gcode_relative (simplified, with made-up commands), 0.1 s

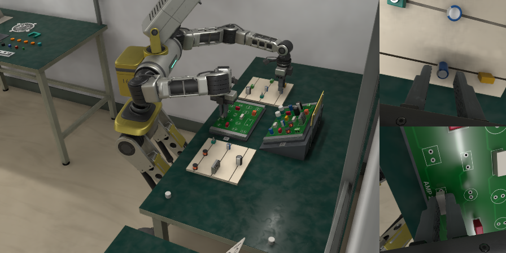R 314 59 827, 0 0 -100, 98 -21 0, 10. L 551 336 831, 0 0 -100, 20 98 0, 31. Base. Camera 628 -1536 1936, -23 78 -59, 97 25 -5

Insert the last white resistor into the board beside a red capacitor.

T1 G91 G1 X0.5 Y0.8 Z-1.9 A0.0 B0.0 C0.5 S0.0
T2 G91 G1 X0.3 Y-0.5 Z-7.1
